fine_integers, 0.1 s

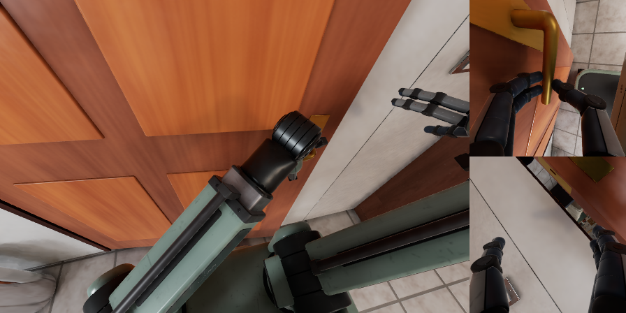R 263 -481 1162, 87 11 -49, 23 78 58, 126, tips 0 -75 146, 12 74 147, -12 74 147. L 309 -227 1000, 36 -27 -90, -93 -3 -36, 11, tips 0 13 144, 12 -15 146, -12 -14 146. Camera 31 -17 1455, 58 -13 -80, -22 -97 0
26289,-48147,116229,6241,20277,5125,12610,0,-7492,14557,1151,7370,14671,-1152,7370,14671,30884,-22699,99994,-20944,21359,-6944,1078,0,1347,14418,1152,-1451,14619,-1151,-1431,14594

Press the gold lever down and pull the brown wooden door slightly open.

26319,-48177,116208,6247,20279,5132,12610,0,-7487,14560,1151,7360,14675,-1152,7360,14675,28876,-22098,100914,-19991,21448,-5596,0,0,-495,13495,1151,198,13944,-1151,159,13946
